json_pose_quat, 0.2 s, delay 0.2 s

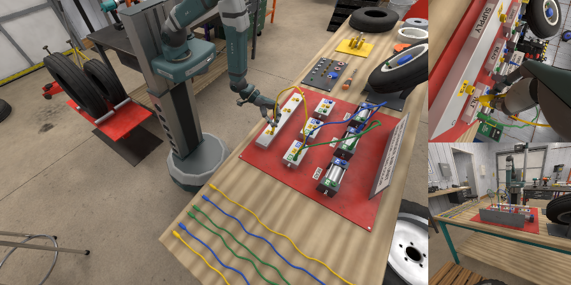R 595 12 944, 68 -52 -51, 60 80 -2, 0, tips 14 39 124, 26 57 127, 4 42 123. Base. Camera 806 -578 1570, -45 44 -78, 77 63 -8
{"arm": {"position": [0.595, 0.012, 0.944], "rotation": [0.466, 0.269, 0.827, -0.164], "gripper": 0.000, "thumb": [0.014, 0.039, 0.124], "index": [0.026, 0.057, 0.127], "middle": [0.004, 0.042, 0.123]}, "base": [0.000, 0.000, 0.000]}

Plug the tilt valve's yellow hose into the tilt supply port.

{"arm": {"position": [0.595, 0.011, 0.946], "rotation": [0.455, 0.284, 0.830, -0.154], "thumb": [0.018, 0.059, 0.116], "index": [0.021, 0.040, 0.121], "middle": [0.005, 0.037, 0.120]}}
